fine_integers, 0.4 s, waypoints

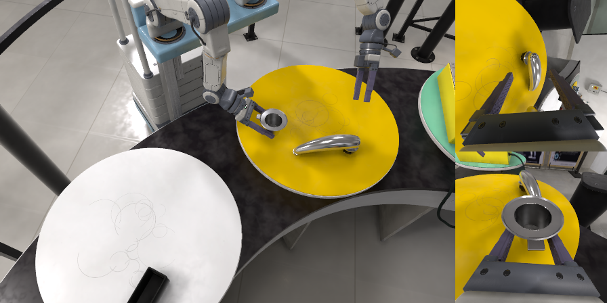R 756 -44 154, 71 55 -44, 61 -79 0, 59. L 866 231 249, 54 -46 -70, 59 -39 71, 80. Camera 1213 -550 1085, -43 29 -86, 55 83 1
75639,-4412,15409,-22833,-7794,-14164,5889,86593,23125,24868,21202,10895,3814,7981

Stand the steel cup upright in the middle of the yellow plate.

78998,11055,14575,-21077,-10156,-13107,4906,86585,23129,24868,21193,10873,3813,7981
